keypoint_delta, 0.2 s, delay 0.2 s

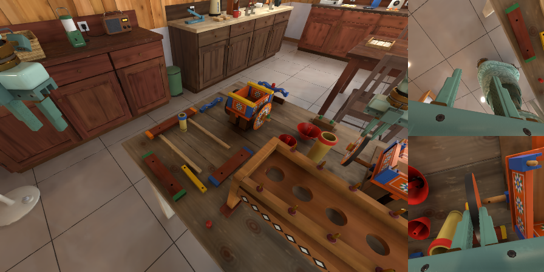R 536 375 381, 0 100 0, 70 0 -72, 11. L -331 228 263, -1 100 0, 100 1 -2, 44. Base. Head 0 45. Camera 544, 0 71 71, 100 0 0

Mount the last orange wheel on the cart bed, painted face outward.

R498519499508500490492500506 L500500500 B500500500
